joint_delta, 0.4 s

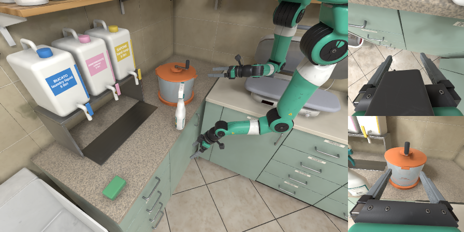R joints -53 -30 136 112 74 68, 293 -172 1136, 93 -25 -28, -26 -96 0, 80. L joints 0 -6 78 0 -43 0, 329 200 828, 48 0 -88, 0 -100 0, 80. Torso joints 456. Base. Camera 311 777 1618, 17 -72 -68, -97 -23 1

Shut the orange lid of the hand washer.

done
